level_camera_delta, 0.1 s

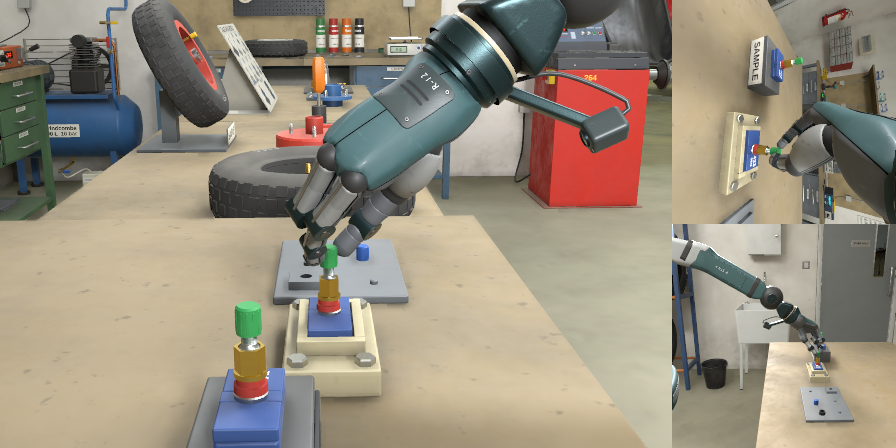R -3 153 506, -38 83 40, -73 0 -68, 3, tips 15 34 124, 16 61 125, 7 44 74. Camera 240, 0 26 96, 100 1 0

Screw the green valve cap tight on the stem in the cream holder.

R499501500497503497497t500503500i500496500m500500500
